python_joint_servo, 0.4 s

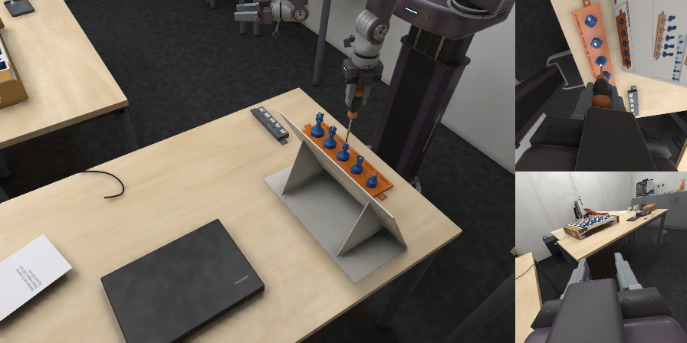R joints 36 56 60 79 1 -100 0, 417 -456 254, 79 -60 -9, -61 -80 0, 50. L joints -7 30 36 102 -1 13 73, 388 150 246, -1 1 -100, 91 -42 -1, 30. Torso joints 875. Base. Camera 1100 761 942, -36 -56 -75, -85 53 0
right.servo_j([0.634, 0.975, 1.047, 1.384, 0.016, -1.744, 0.006])
right.gripper.move(0.050)
left.servo_j([-0.121, 0.528, 0.629, 1.773, -0.025, 0.219, 1.277])
left.gripper.move(0.030)
torso.move(0.875)
base.move(0.000, 0.000, 0.000)

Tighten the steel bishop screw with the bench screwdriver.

left.servo_j([-0.119, 0.520, 0.639, 1.769, -0.001, 0.217, 2.214])
left.gripper.move(0.028)
